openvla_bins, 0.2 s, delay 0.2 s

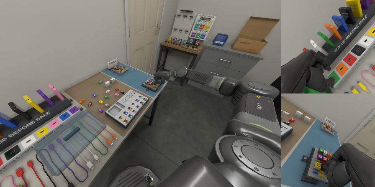R 119 -83 737, -32 57 76, -69 -69 22, 0, tips 21 44 80, 17 47 124, 6 44 74, -10 41 66, -22 39 60. L -577 266 238, -5 70 71, 64 57 -52, 10, tips 15 -29 124, 16 -64 125, 6 -43 74, -10 -40 66, -21 -39 60. Base. Head -29 40. Camera 509, 5 -70 -71

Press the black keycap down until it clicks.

130 120 123 128 128 128 0 128 128 128 128 128 128 128 128 128 128 128 128 128 128 128 128 127 129 128 128 128 26 128 128 128 128 128 128 128 128 128 128 128 128 128 128 128 128 128 128 128 128
